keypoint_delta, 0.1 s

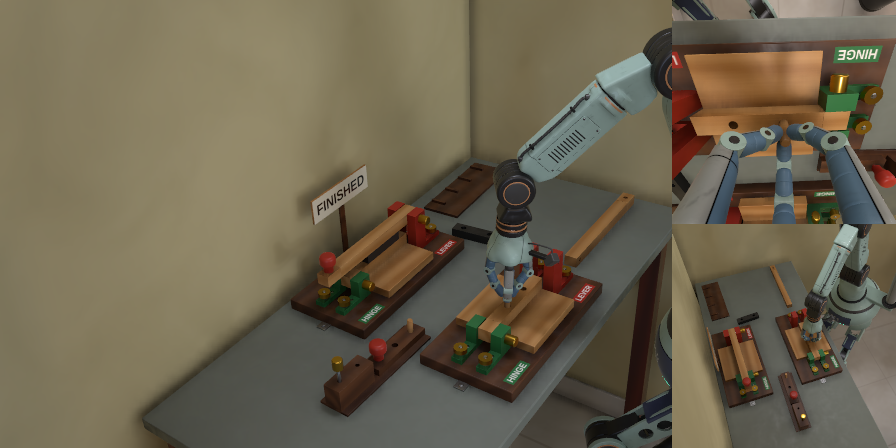R 252 1036 1367, -4 100 0, -94 -3 -34, 6, tips 0 -10 146, 10 6 146, -10 6 145. Base. Camera 1150, -5 52 85, 100 9 0

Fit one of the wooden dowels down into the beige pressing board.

R500505500494500498506501502t500504498i493496497m507496497 B500500500
